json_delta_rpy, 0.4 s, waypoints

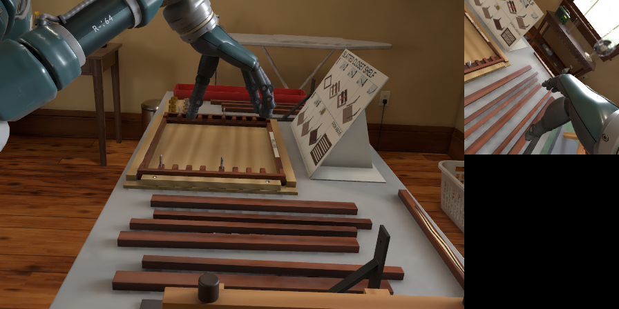R 409 -347 261, -1 0 -100, 100 0 -1, 96, tips 15 -12 123, 21 106 124, 4 106 125, -13 107 122, -28 104 102. Base. Camera 163 -992 464, 34 86 -38, 93 -35 5

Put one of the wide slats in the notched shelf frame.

{"arm": {"position": {"x": -6.9, "y": -6.8, "z": 0.2}, "rotation": {"roll": 0.4, "pitch": -0.3, "yaw": -0.1}}, "base": {"forward": -2.7, "left": -2.3, "turn_left": -0.1}}
